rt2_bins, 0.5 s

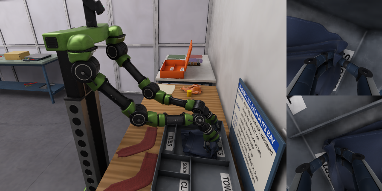R 754 -87 40, 16 1 -99, -96 24 -15, 5, tips 0 -16 144, 12 5 145, -12 6 145. L 767 89 39, 15 -2 -99, 97 20 15, 3, tips 0 16 143, 12 -6 146, -12 -4 146. Base. Camera 575 -1030 849, -22 88 -42, 97 22 -5

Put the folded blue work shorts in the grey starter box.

0 128 128 127 128 128 128 254 128 128 128 128 128 128 128 128 128 128 128 127 126 128 128 255 128 128 128 128 128 128 128 128 128 128 128 128
